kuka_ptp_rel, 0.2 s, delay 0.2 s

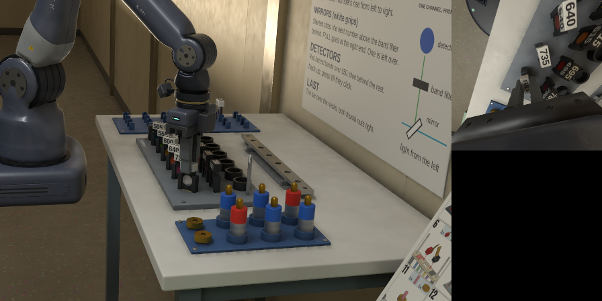R joints 38 27 104 0 49 7, 356 -232 64, 0 -1 -100, 71 71 -1, 15. Torso joints 484. Base. Camera 37 -1519 505, 28 91 -29, 96 -27 6

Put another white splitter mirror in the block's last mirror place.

PTP_REL {A1 -0.17, A2 -0.08, A3 0.14, A4 -0.38, A5 -0.24, A6 0.36}
GRIP(30.9)
